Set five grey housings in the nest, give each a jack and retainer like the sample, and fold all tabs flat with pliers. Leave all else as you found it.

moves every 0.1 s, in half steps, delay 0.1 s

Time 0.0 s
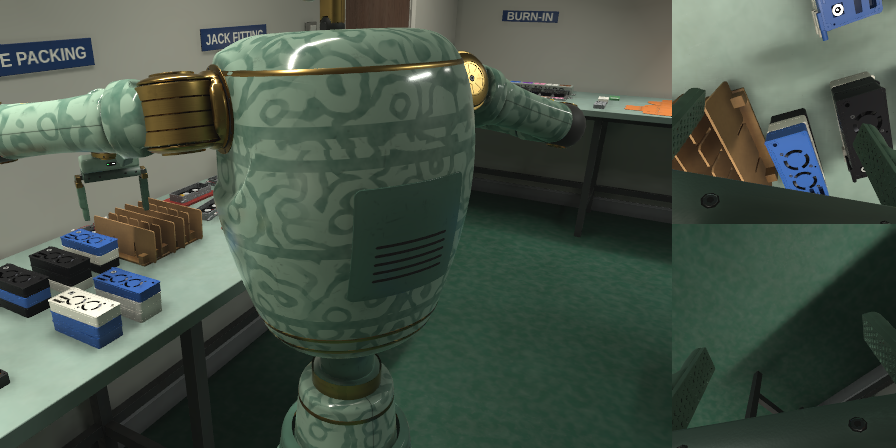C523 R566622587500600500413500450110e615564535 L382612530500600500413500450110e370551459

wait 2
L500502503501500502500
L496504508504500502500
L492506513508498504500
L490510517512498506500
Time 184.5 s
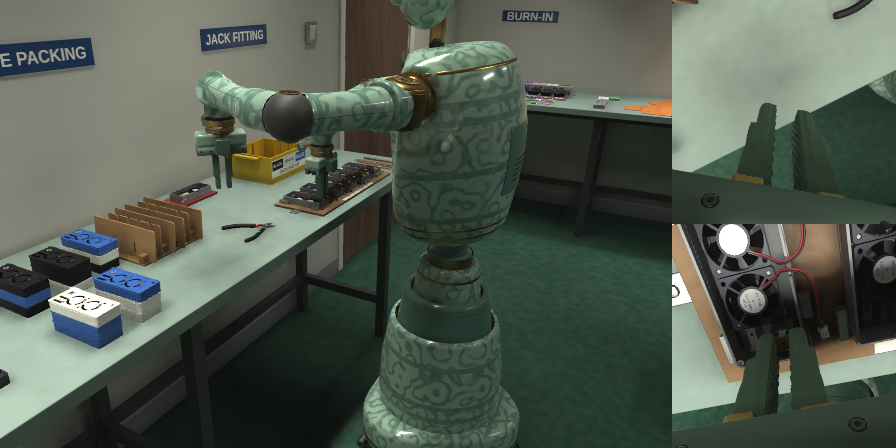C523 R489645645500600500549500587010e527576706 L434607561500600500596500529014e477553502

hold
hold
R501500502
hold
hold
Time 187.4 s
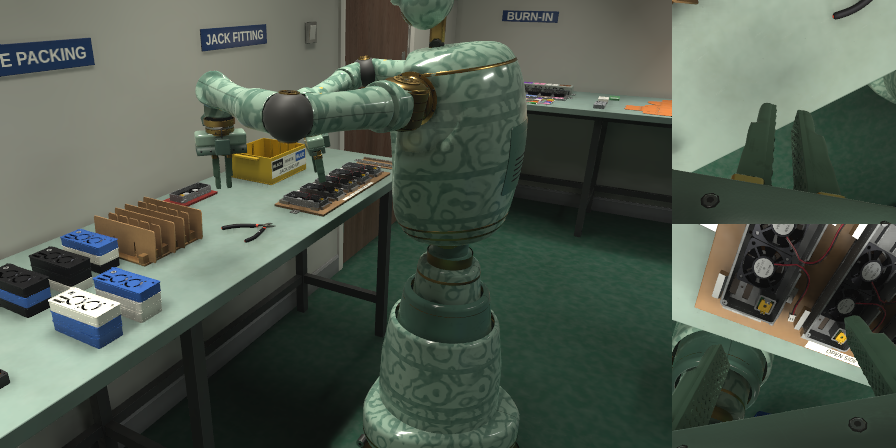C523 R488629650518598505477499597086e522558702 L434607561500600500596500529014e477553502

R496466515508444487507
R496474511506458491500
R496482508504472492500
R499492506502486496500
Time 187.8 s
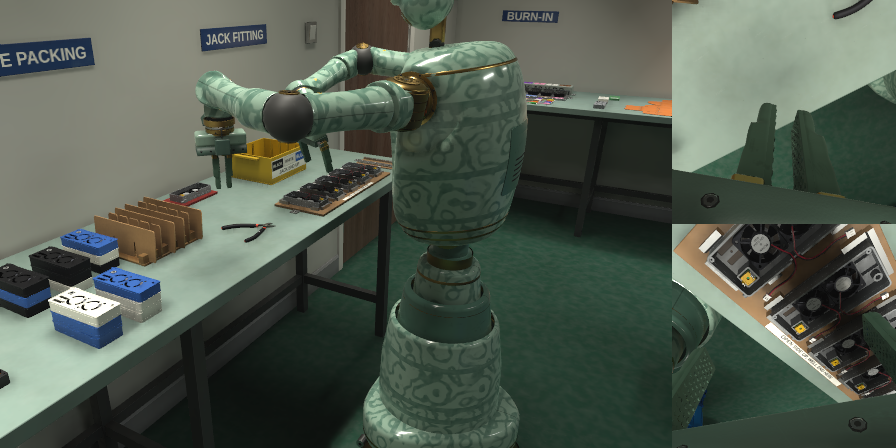C523 R487622653523596517441500581110e520549696 L434607561500600500596500529014e477553502

hold
hold
hold
B500502500
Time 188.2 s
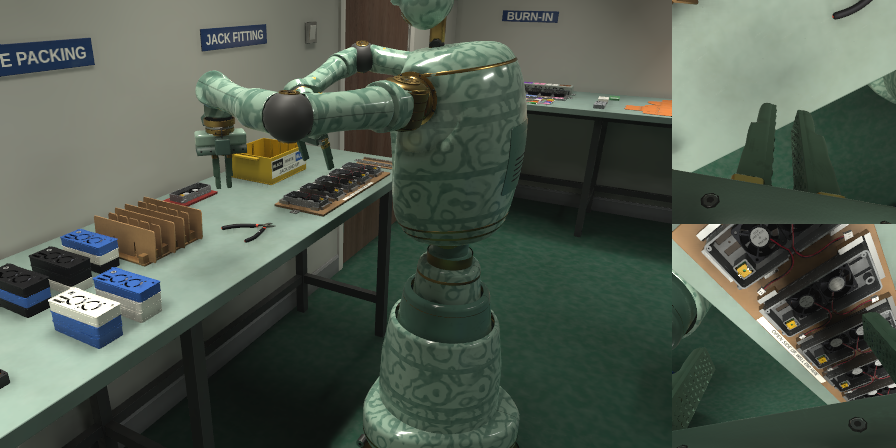C523 R486621653524595520436500577110e519547695 L434607561500600500596500529014e477553502

B502509499
B504518499
B505528498
B507537498
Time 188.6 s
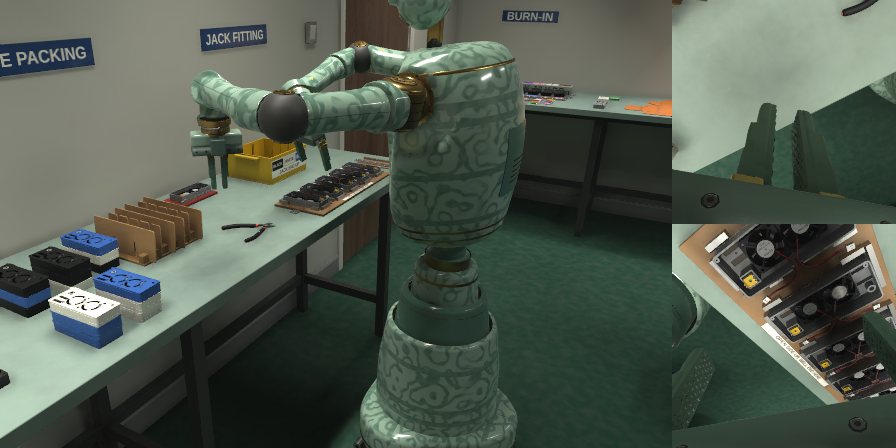C523 R483621650523595519436500577110e517547692 L431607557500600500596500529014e475553500

B509544497
R499498498 B510550497
B510555497
B511557497
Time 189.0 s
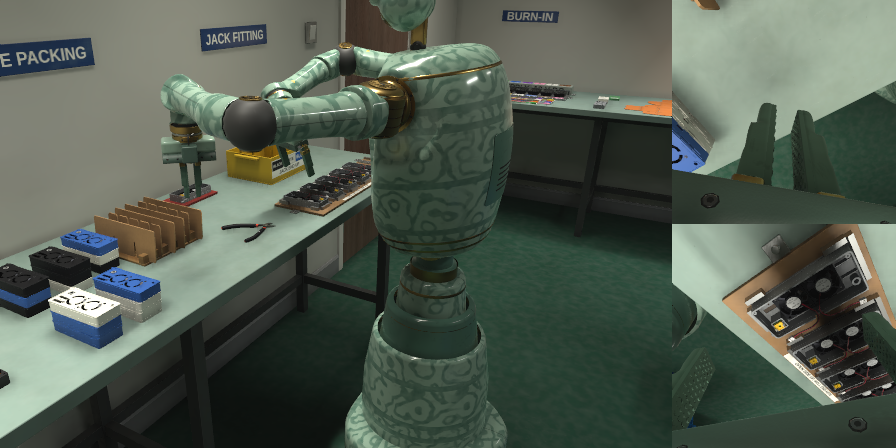C523 R471621635524595519437500578110e506547678 L418607543500600500596500528014e462553486

B511558496
B511557496
B511555497
B510550497
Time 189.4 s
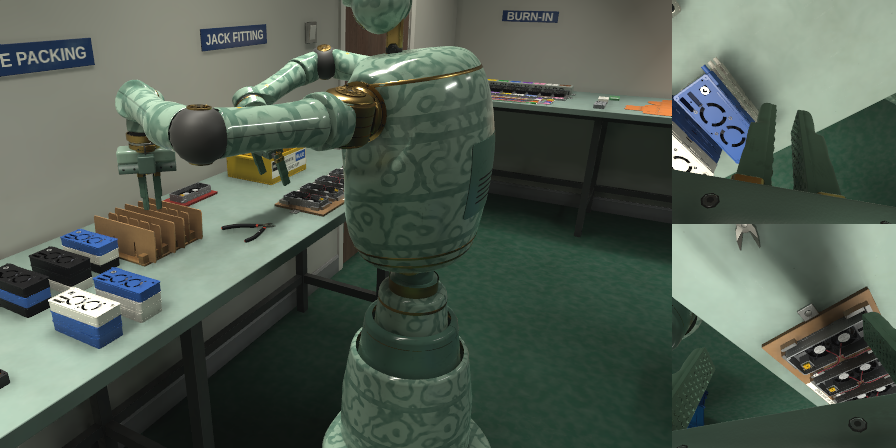C523 R455621615524595519438500578110e491547659 L401607524500600500596500527014e445553467

B509545497
B507539498
B506530499
B504521499
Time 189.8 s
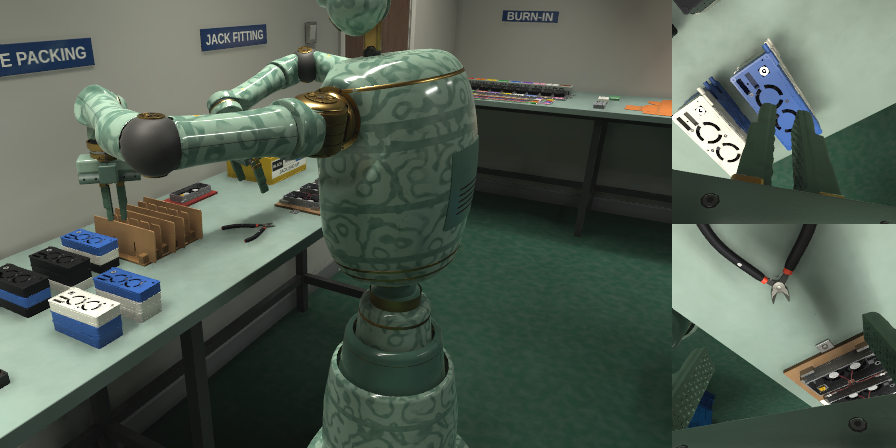C523 R443621601524595519438500579110e479547644 L389607510500600500597500526014e432553452

B502511499
hold
hold
hold
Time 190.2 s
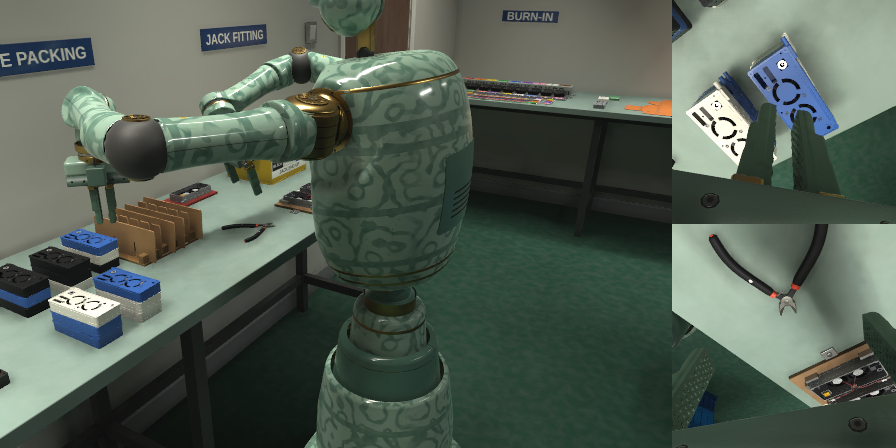C523 R441621598524595519438500579110e475547639 L386607508500600500597500526014e427553448

hold
hold
R499514498
R498534497
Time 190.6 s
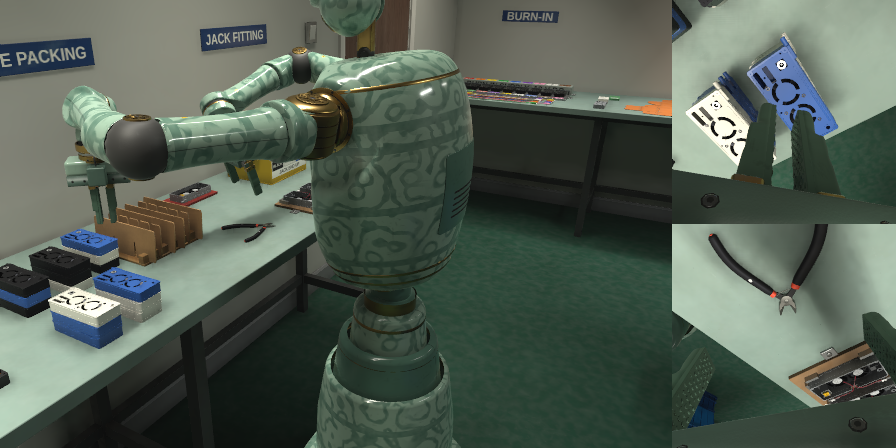C523 R441621598524595519438500579110e475547639 L386607508500600500597500526014e428553448

R494558495
R492574493
R494564495500498500500
R496544495
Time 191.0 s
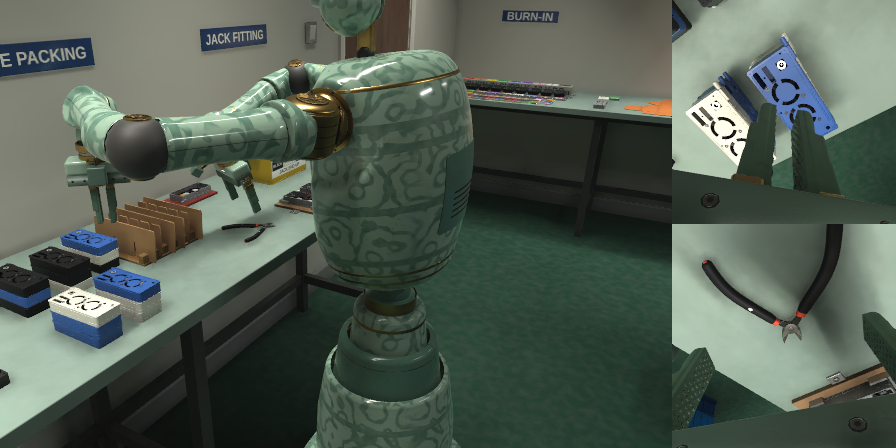C523 R440635597525595519438500579110e474555637 L386607508500600500597500526014e428553448

R499522498
R499506498
hold
R502498499
R503500500
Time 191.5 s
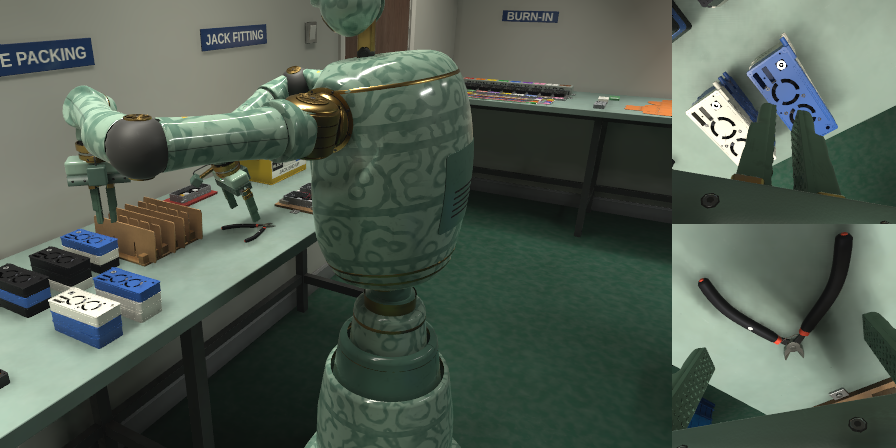C523 R439639597524595519438500578110e473559635 L386607508500600500597500526014e428553448

R505508504
R508518507
R510530510
R513540510
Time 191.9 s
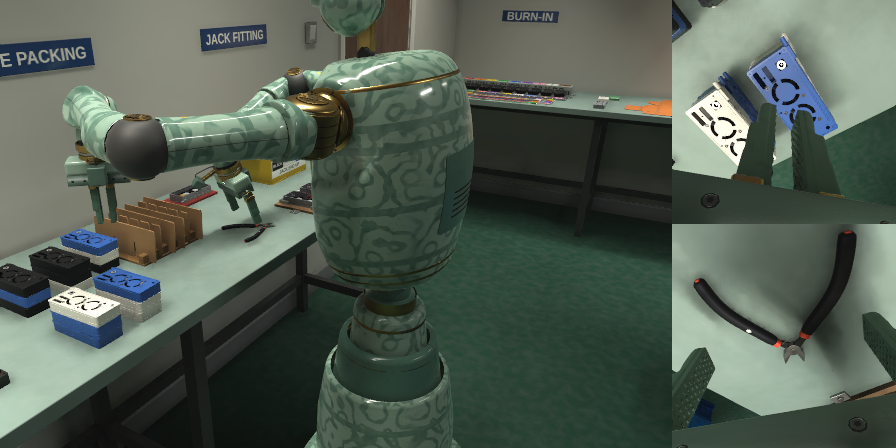C523 R440642598524595519438500578110e473560636 L386607508500600500597500526014e428553448

R510538510
R506532505
R500524500
R498520497
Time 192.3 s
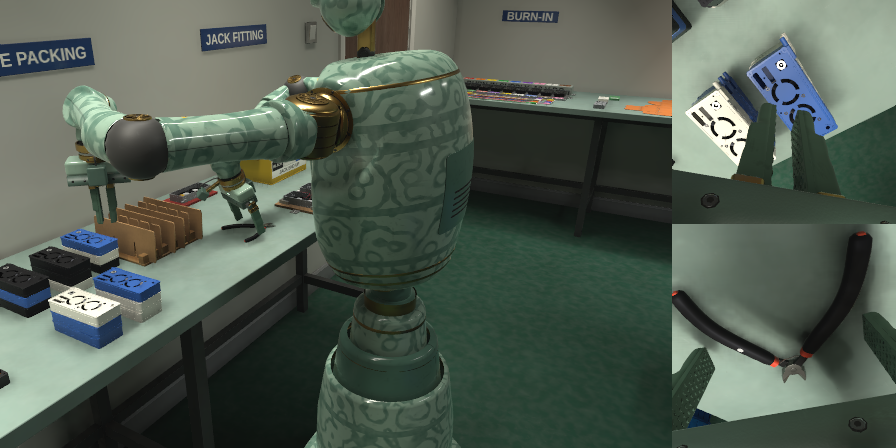C523 R442650599524595519438500578110e474565637 L386607508500600500597500526014e428553448

R495512496
R494506495
R495502496
R498502497
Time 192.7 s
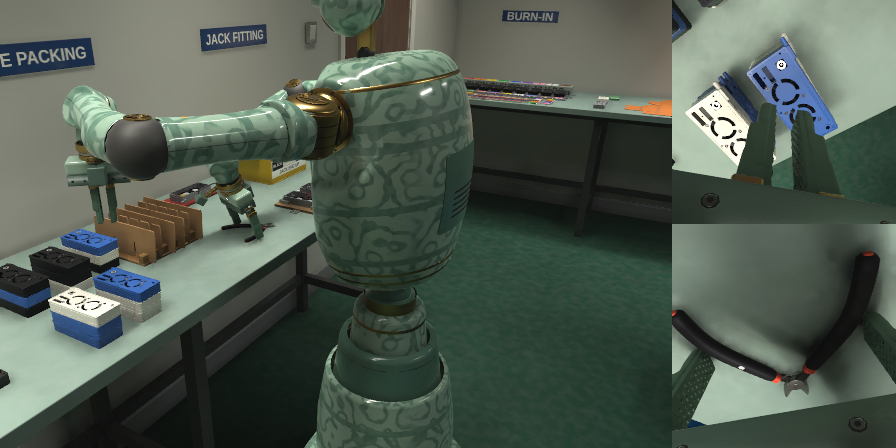C523 R440652598524595519438500578110e473567635 L386607508500600500597500526014e428553448

hold
hold
R499500498500500500460
R499498498500500500460
R500498500501500502460
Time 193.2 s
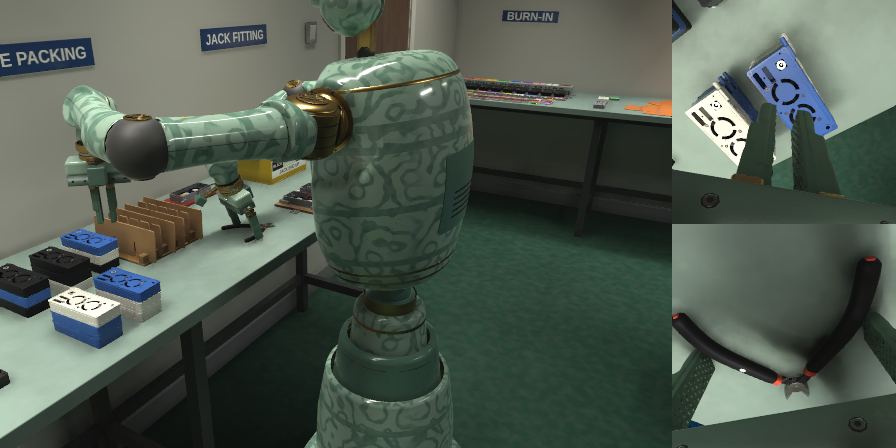C523 R440652598524595519438501578109e473568634 L386607508500600500597500526014e428553448

R503498500501500502490
R503500500500500500490
R500500500500500500490
R500500500500500500490
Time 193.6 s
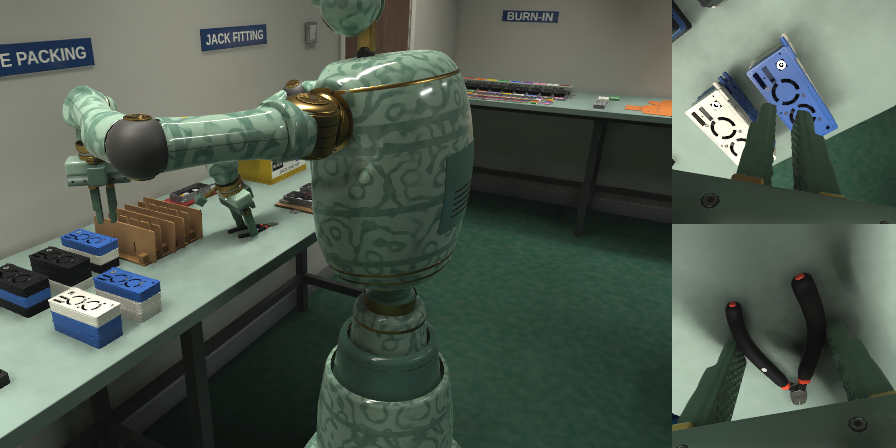C523 R440652598524595519438500578060e473568634 L386607508500600500597500526014e428553448

R500500500500500500490
R500500500500500500490
R500498500500500500490
R500498500500500500490
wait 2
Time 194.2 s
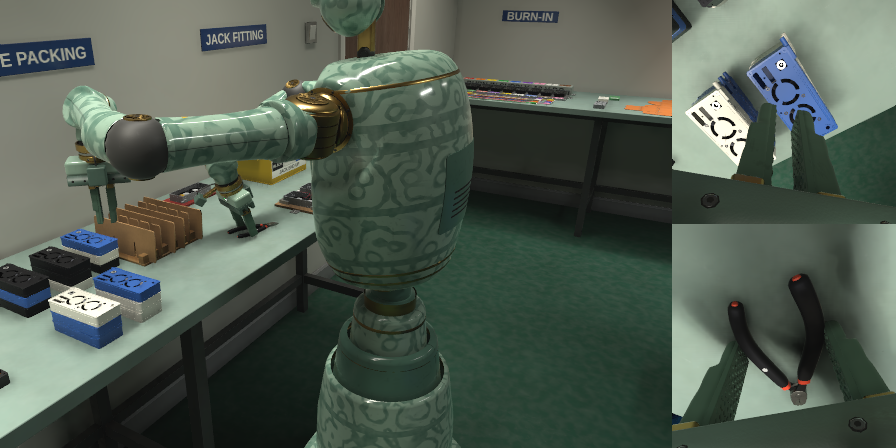C523 R440652598524595519438500578057e473568634 L386607508500600500597500526014e428553448

R503496500
R503490500
R500474500
R502460499
R502448499
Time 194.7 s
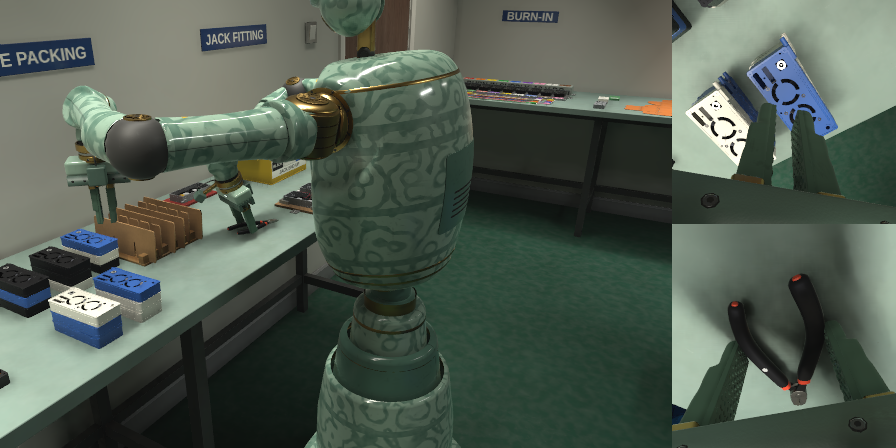C523 R440649598524595519437500578057e473566634 L386607508500600500597500526014e428553448

R502444499
R502452499
R503468500
R501484502
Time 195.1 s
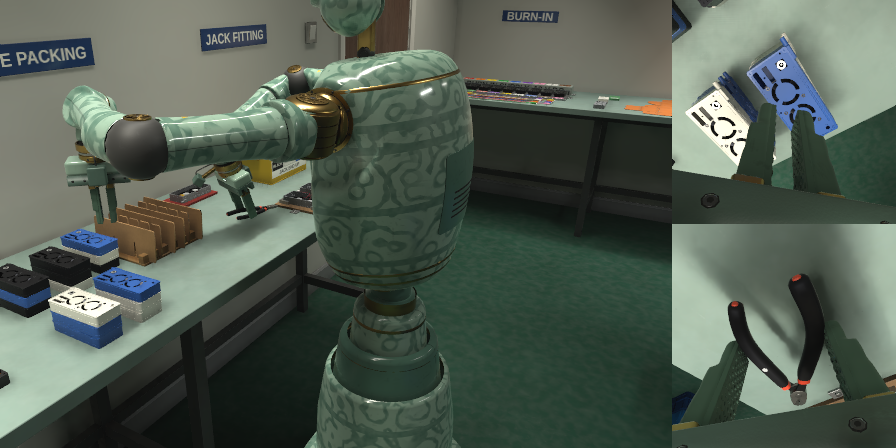C523 R440638598524595519437500578057e473559636 L386607508500600500597500526014e428553448

R500494500
hold
hold
R500480500 L507496520506502501500
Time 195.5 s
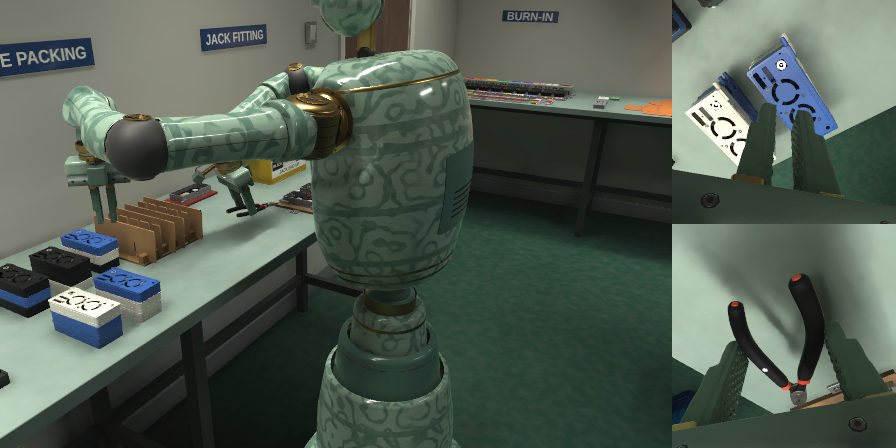C523 R440637598524595519438500578057e473557636 L386607508500600500597500526014e428553448

R500460503498504501500 L513494545512504503497
R498448517496516501500 L523494578519504506500
R492446533491528502500 L532494603525506507497
R484456549485544504500 L534496619529508506500
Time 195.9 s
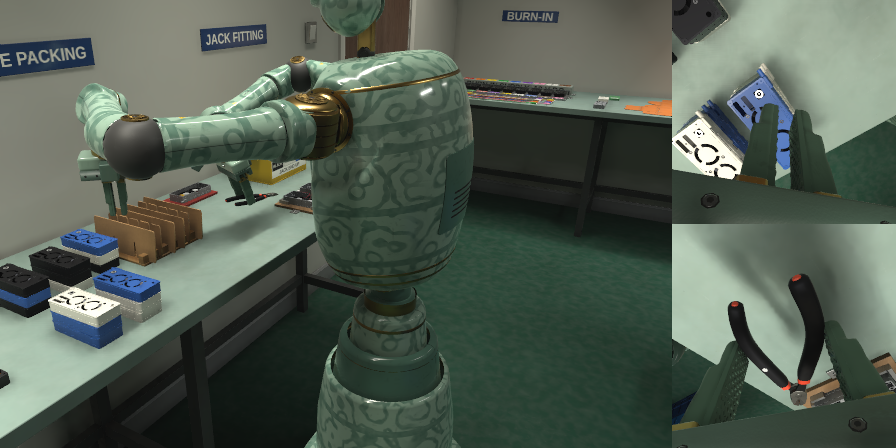C523 R440629600525596515444502583057e475553639 L390606520497599510597500523009e426554449

R478470561482556506500 L536502623530510507500
R476480568483562508500e546522568 L537508624532510506500
R476482568483562510500 L538512621532508506500
R474482569484560512500 L538514621532508506500
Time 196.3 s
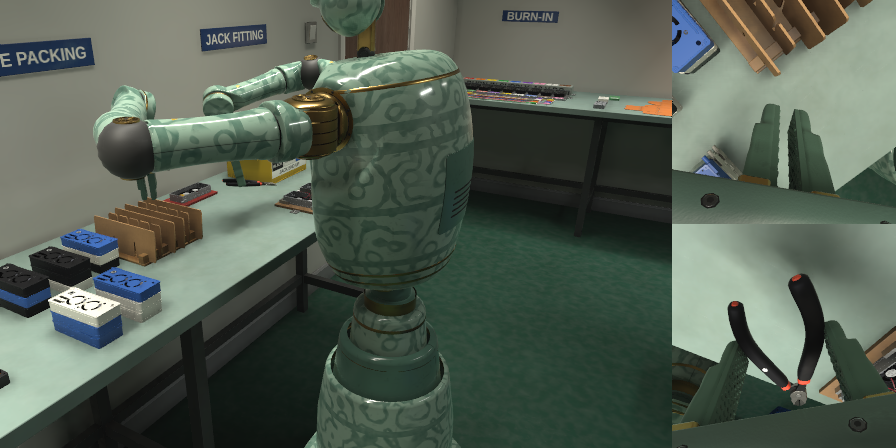C523 R435623614522597493482511598057e483554652 L398607545495595531599500517009e421556457

R471480571485560514500 L539514623534508505503e472526553
R472480570486560515500 L537514620532508503503e474528556
R471478571488560517500 L537514620532510503494e476536562
R469478573489558518500 L538518619532508503500
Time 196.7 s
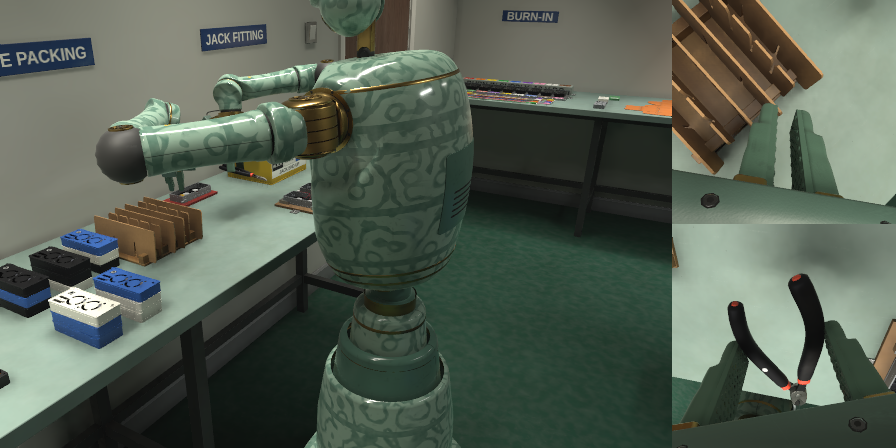C523 R428619629504597476525523594057e494558664 L406611571495585552599500511002e414562468

R468478574491560519500 L540524617532508503495
R469480575494560519500 L536528613531508502500
R467478579497560522500 L533532605530508503500
R469480583499558523500 L528528581522506503500
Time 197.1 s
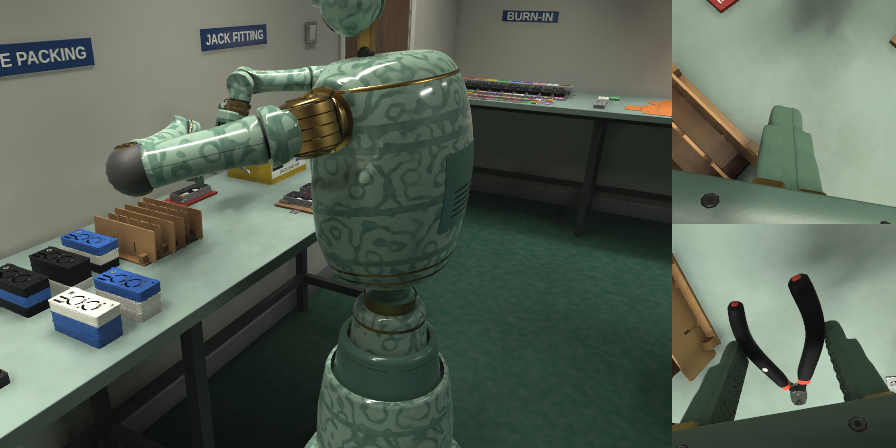C523 R421614646479594474560534573057e504561671 L414616596498571570600499504000e411573483

R469482583501558522500 L519518553516504501500
R469482583503558520500 L509508526
R472486580504556519500
R479490563506544515500
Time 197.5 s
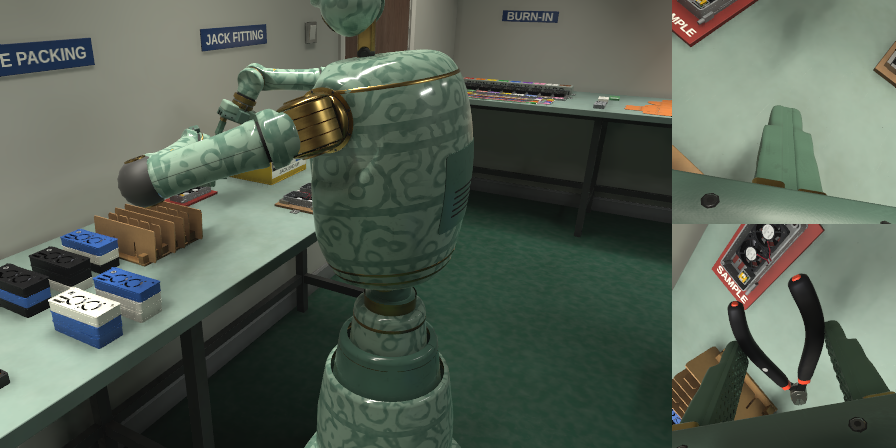C523 R415611664456589489579544542057e511563675 L418620606499565576600499501000e412581492

R487494542506530511500
R491496519504514505500
R498498504501504502500
hold
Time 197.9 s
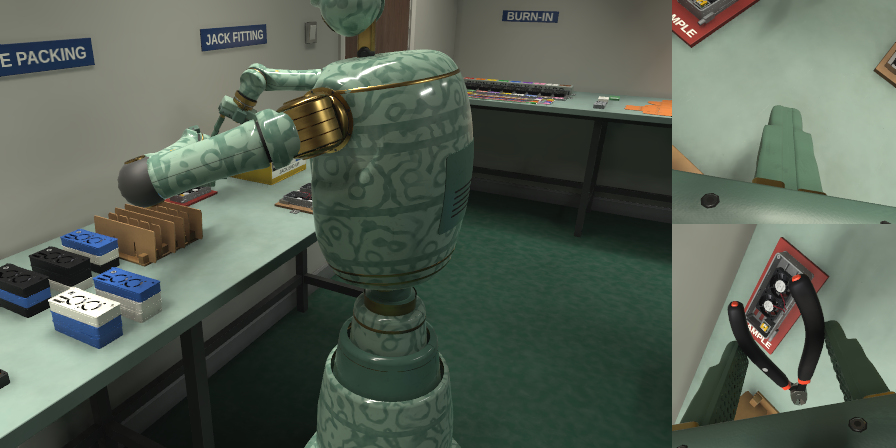C523 R412610672450586501583548528057e512564676 L417620606499564576600500502000e412581491

hold
L500498500
hold
B499495494
B496488484
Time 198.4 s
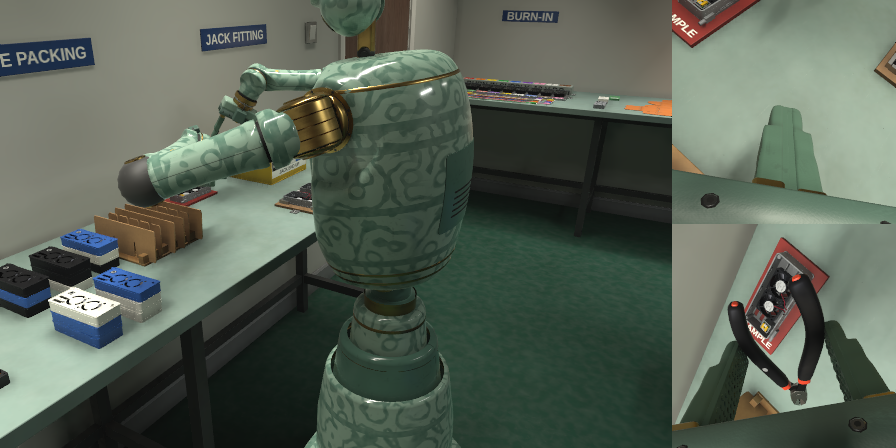C523 R412610672450586501583548528057e513564676 L417620606499564576600500501000e412581492

B493479472
B490471462
B488464453
B486459446
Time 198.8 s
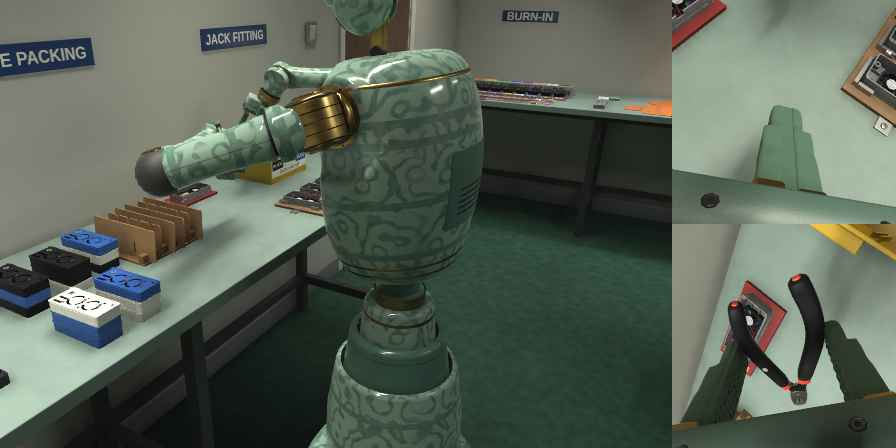C523 R433610690450586506585548521057e529564683 L432620624506564576600499492000e415581507

B484455440
B482452437
L503498498501500502500 B482451436
B482452436
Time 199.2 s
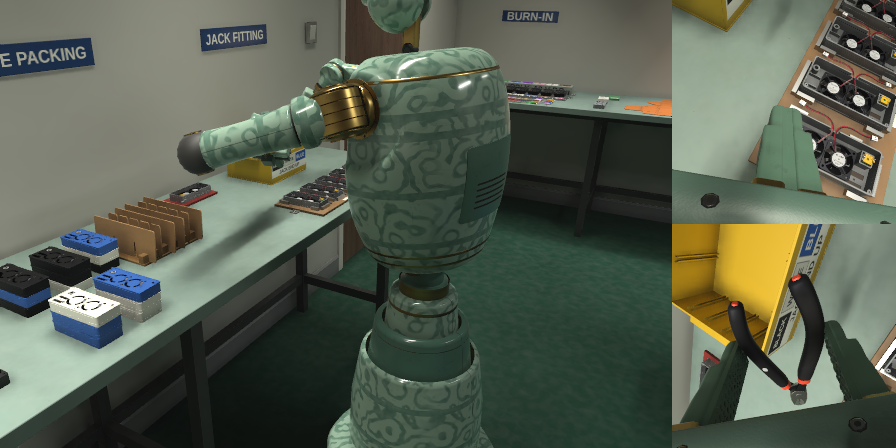C523 R477610719452586515588548505057e569564694 L465620654520564574597500474000e426581541

B484455440
B485458445
B487463452
B490471461
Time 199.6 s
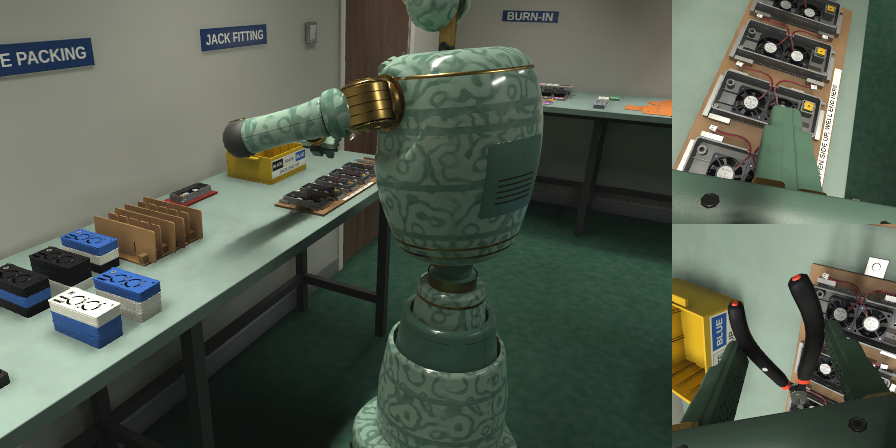C523 R525610739455586523587548489057e613564698 L501620677532564569591500458000e444581573

B493478470
L496500498 B496486482
hold
hold
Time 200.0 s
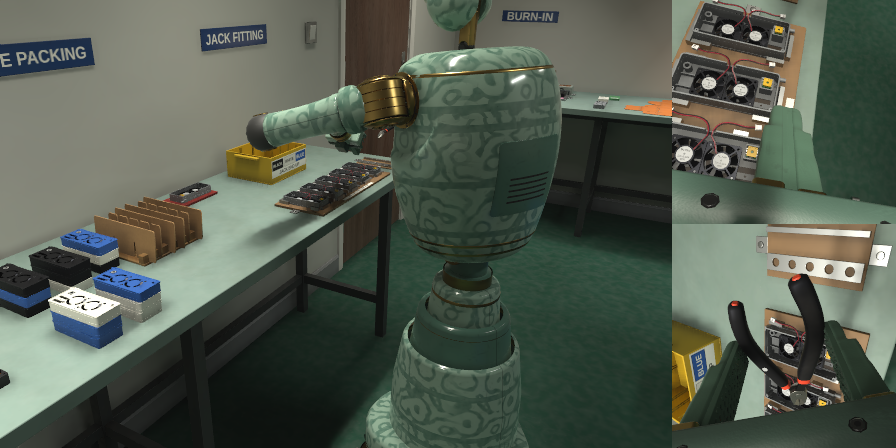C523 R547610744457586526586548483057e635564697 L518620685538564567587500451000e455581588

hold
hold
hold
R499512498 L508498514
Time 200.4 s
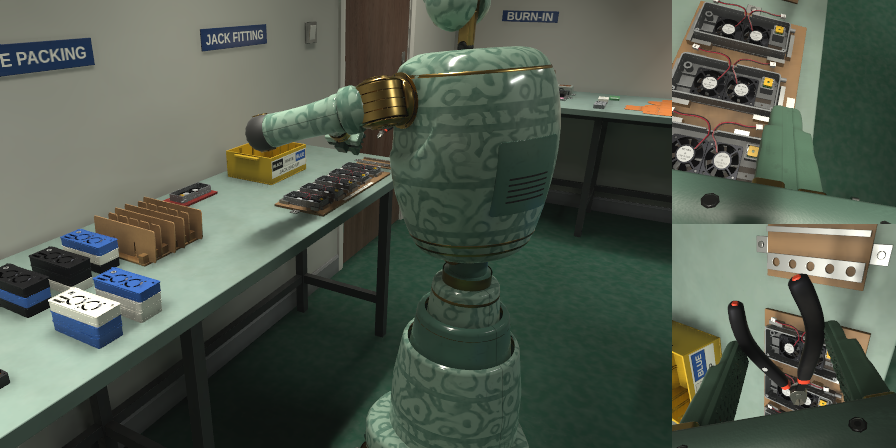C523 R546610744457586526586548483057e635564697 L518620685538564567587500451000e455581588

R495528496 L517500532
R490552497 L530502557
R489568496 L541506579500498500500
R489572496500498500500 L546514588
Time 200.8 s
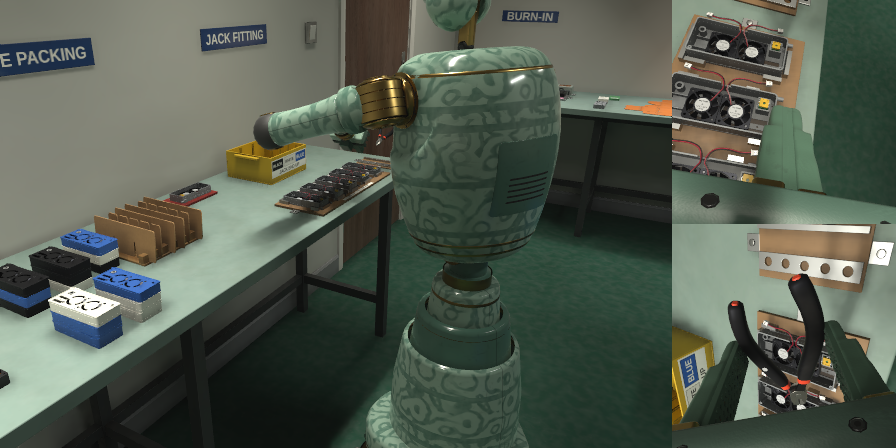C523 R545619744457586526586548483057e634567697 L522620694538564567587500451000e459582595

R492564496 L546520588
R495544496 L544528579
R499522498 L538534569
R500506497 L531538555
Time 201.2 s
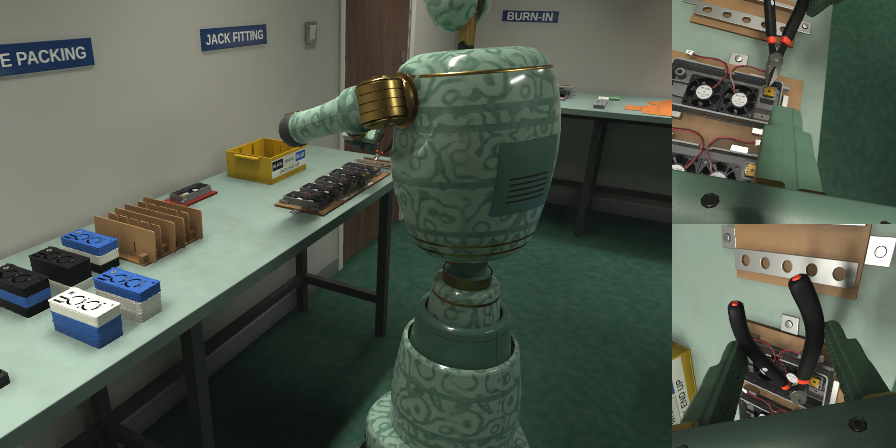C523 R543631743457586526586548483057e631574696 L532626712537564567587500451000e473585611

L522536543500498500500
R502498499 L514528529
L510518517
L506508508
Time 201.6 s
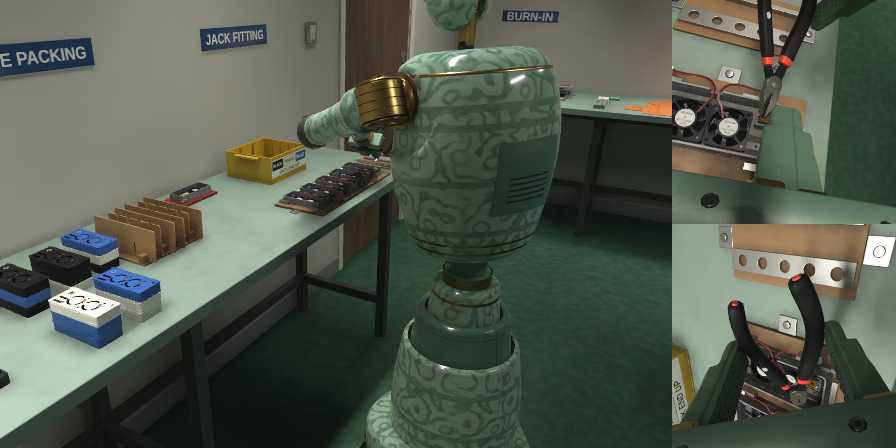C523 R543631743457586526586548483057e631574695 L537633721537565567588500452000e484588619

hold
hold
R505506496501500502500 L508508504
R511512494501502502500 L516518508500502500500
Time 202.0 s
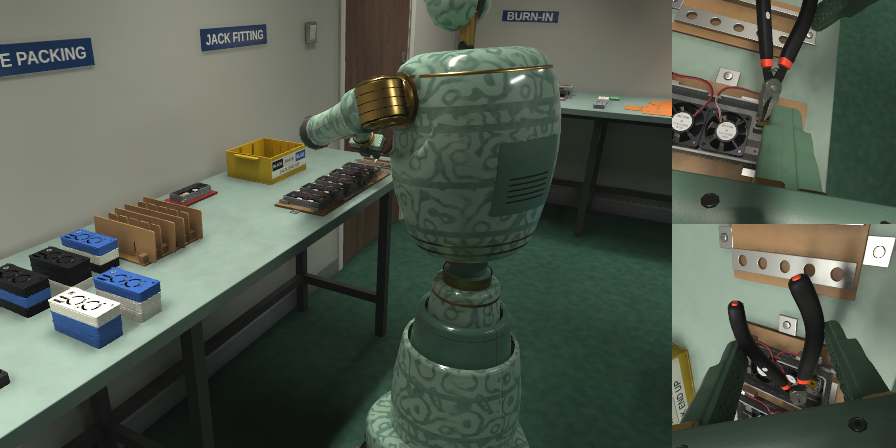C523 R543631743457586526586548483057e631574695 L537633722537564567588500452000e486588619

R514518495501502502500 L522524509500504500500
R512518496 L519526509
R506514498 L508522507
R500506500 L498514507
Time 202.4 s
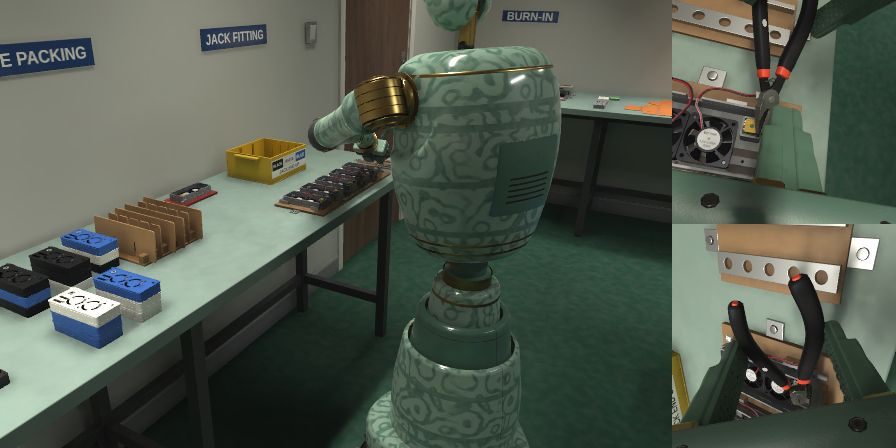C523 R546636742456586527586549483057e634576695 L541639724538564566587500450000e492590621

R496502501 L492512506
L492510506
R498500501 L492510506
L488512507
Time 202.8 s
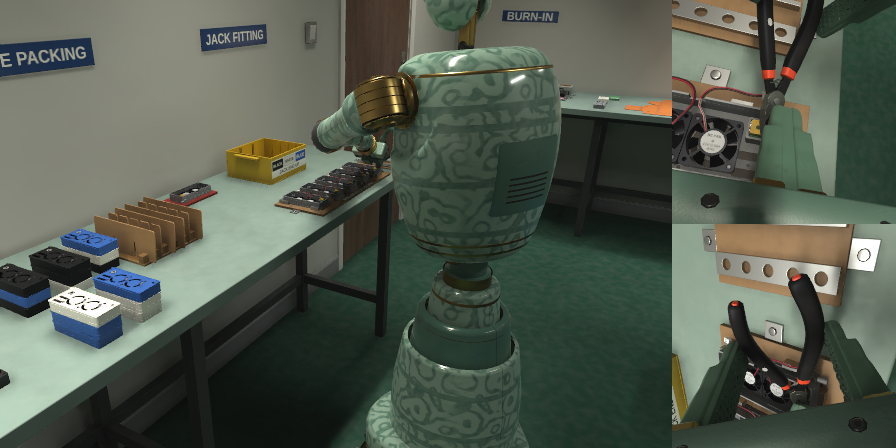C523 R545636742456586527586549483057e633577695 L540641725539564566587500450000e494591622

R497500502 L485514506
R495500504500500500500 L483516508
R496502505 L483516508
R496502505
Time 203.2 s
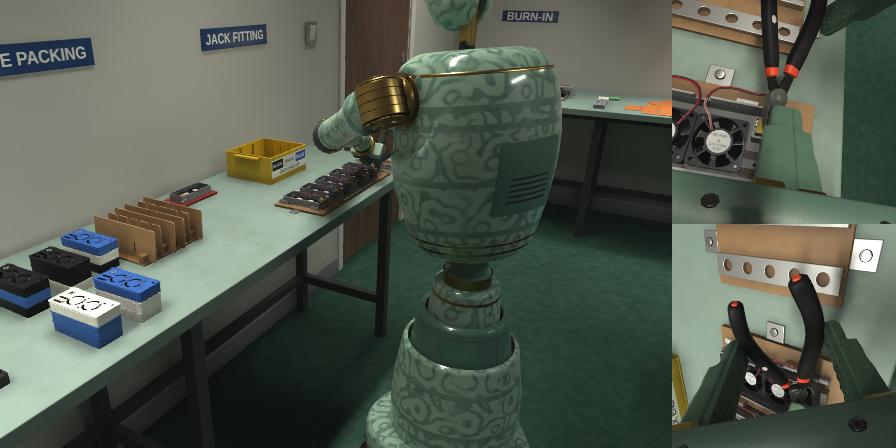C523 R545636743457586527586549483057e632577695 L539641726540563566586499449000e495592622

R495502504 L497506502
R497500502 L504494499
R500492500 L509482496
R502486493501502502500 L510474490
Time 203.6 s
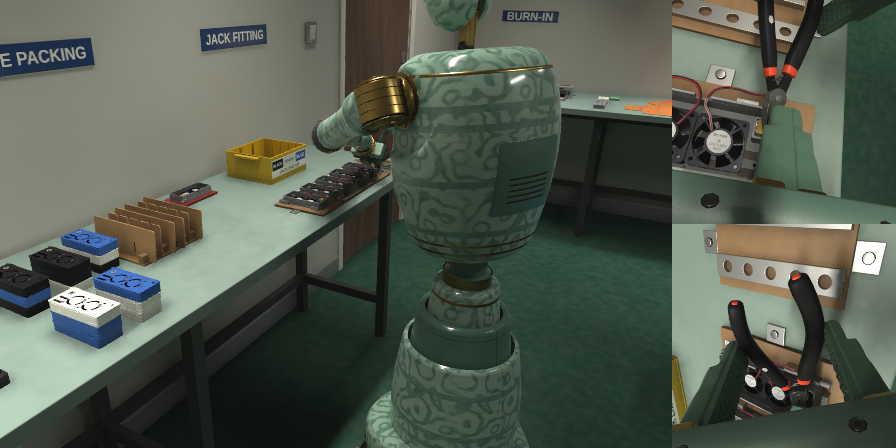C523 R544637743457586527586549483057e631577695 L539641726538564566587500450000e494591622

R496488485 L499480481
R483494473 L481490471
R467496455 L465494456
R455496439 L453494440
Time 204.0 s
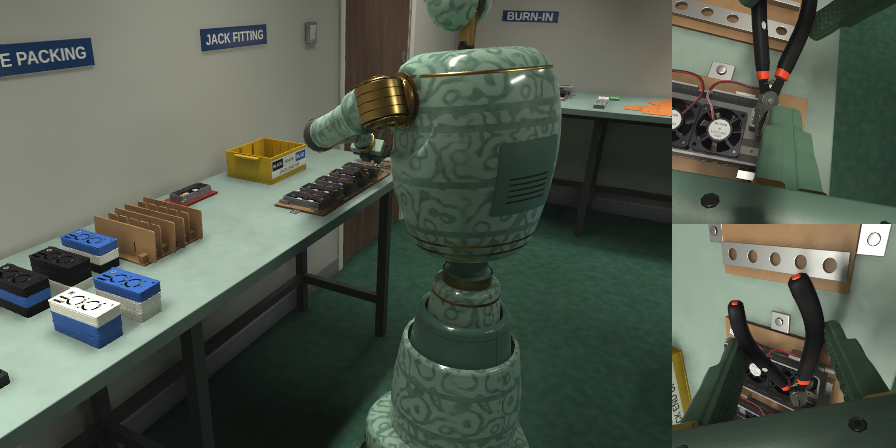C523 R542635739456586528585549483057e632577695 L537638721538564566587500451000e489590620

R449496431 L447492432
R452496436 L448494434e432492446
R462498449 L461496447e448492454
R475498466 L474496465
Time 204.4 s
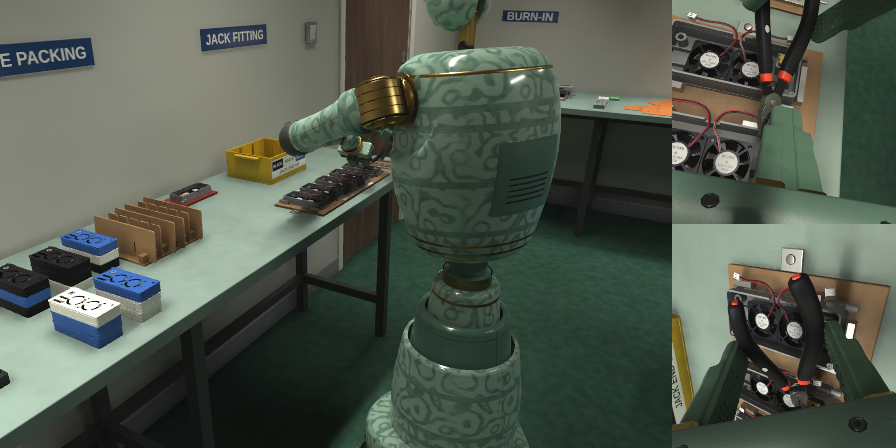C523 R531634726456586528585549483057e627577695 L526637707538564567587500451000e473590608

R488500484 L488498484
hold
R500498497 L502500499
hold
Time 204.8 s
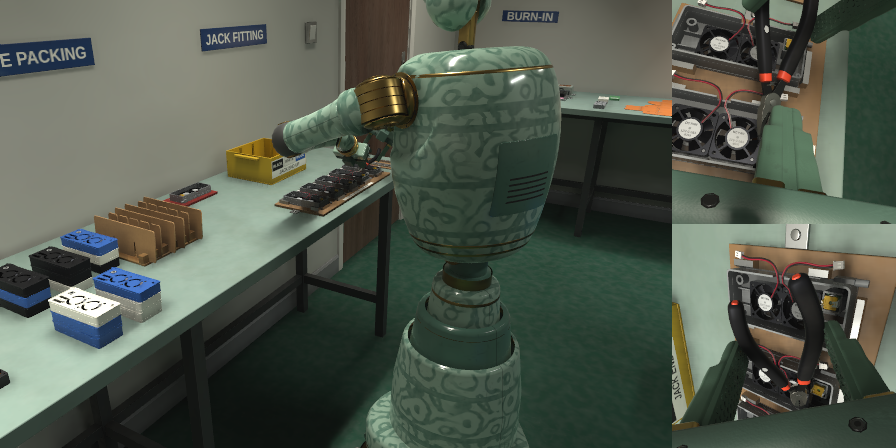C523 R529634723456586528585549483057e624578695 L524636704538564566587500450000e469590604

hold
R512500499 L512502496
R522502496499500498500 L525506497
R526504495500500497500 L530510497
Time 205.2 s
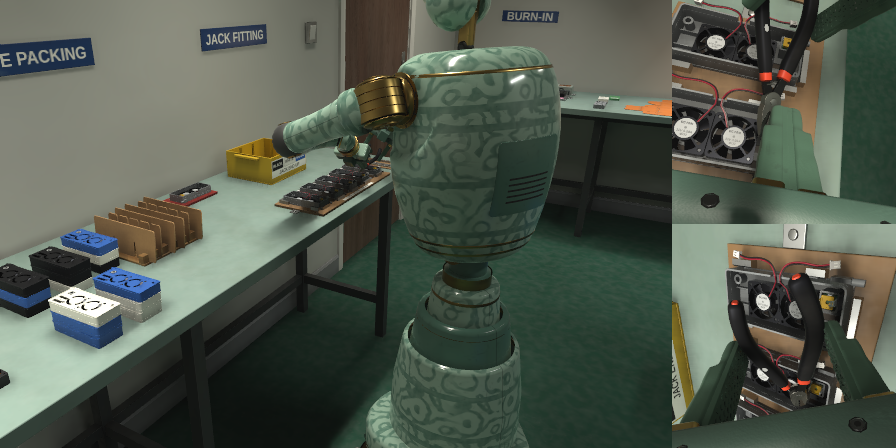C523 R530634723456586528585549483057e625578695 L525637704538564566587500450000e469590604

R525506497 L526512498
R513506498 L513514500498500501500
R501504502 L500512503
R497502502 L492510506
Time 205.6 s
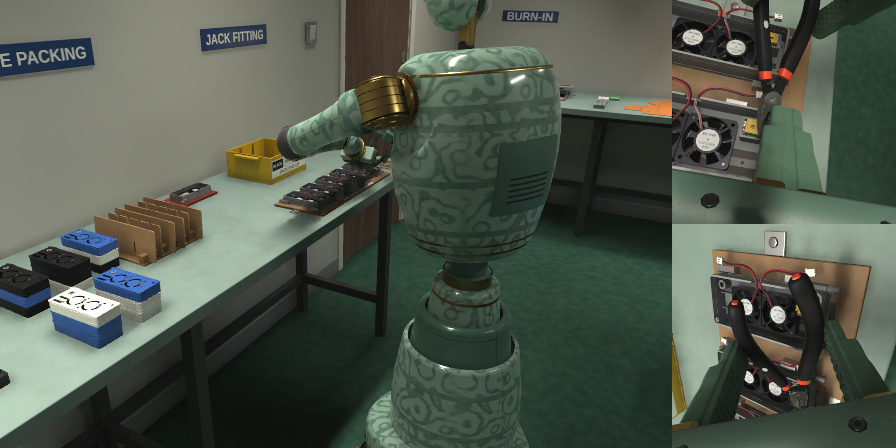C523 R534636722457586528586548483057e629578695 L529640704538565566587500450000e472592606

R497500500 L490510507
R498498501 L492510506
L489510506500500500500
R498500501 L486512505
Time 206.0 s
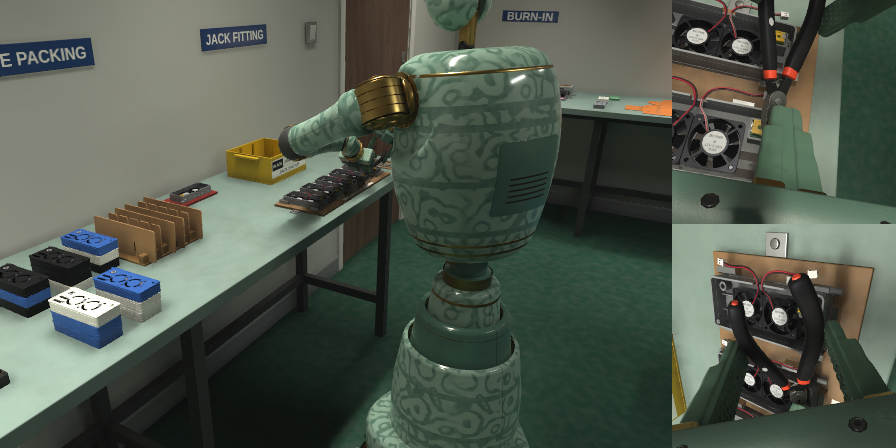C523 R534636723458586528586548483057e628578695 L528641705539565566587499450000e473592606

R497500502 L485514506
R495502504 L485514506
R495502504
R497502502 L498504504
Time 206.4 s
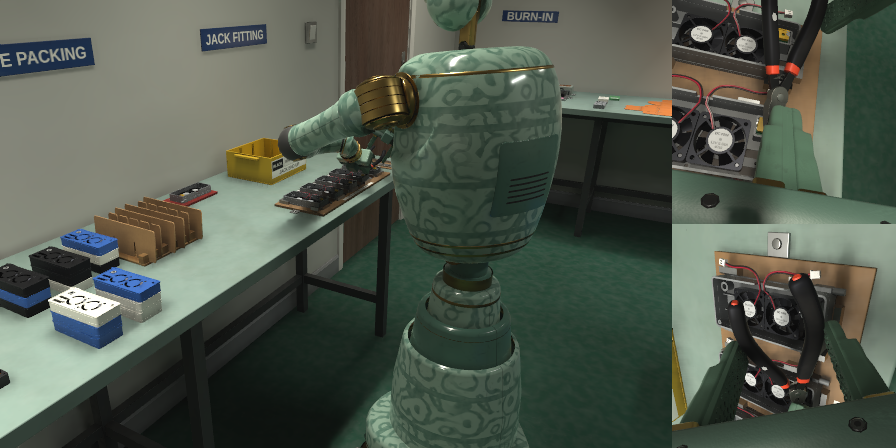C523 R533636723458586528586548483057e627578694 L527642705539564566586499449000e473592606

L507494500
R500494500 L511482494
R501486494 L510474490
R496488485e497488502 L497480482
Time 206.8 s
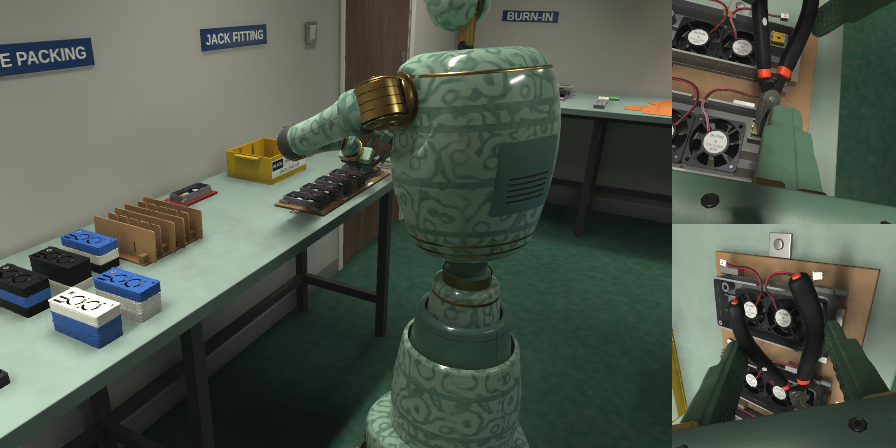C523 R533636723457586528586548483056e627578695 L528640705538565566587499450000e472592606

R484494475 L483490473
R467496455 L465494456
R455498439 L453494440
R450496433 L446494431
